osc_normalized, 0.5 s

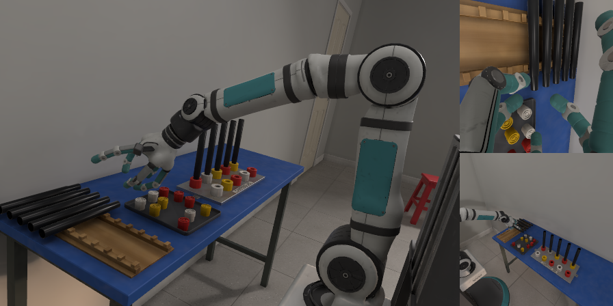R 609 41 149, 58 20 -79, 57 -79 22, 75, tips 0 -26 147, 97 -32 140, 16 21 147, -50 68 147, -25 -8 147. Base. Camera 46 652 475, 42 -87 -26, -87 -47 17

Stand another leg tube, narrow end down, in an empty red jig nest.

[0.250, 0.454, -0.276, -0.438, 0.219, 0.216, 0.04, 0.000, 0.000, 0.000, 0.000, 0.000, 0.000, 0.000, 0.000, 0.000, 0.000, 0.000, 0.000, 0.000, 0.000, 0.000, 0.000, 0.000, 0.000]
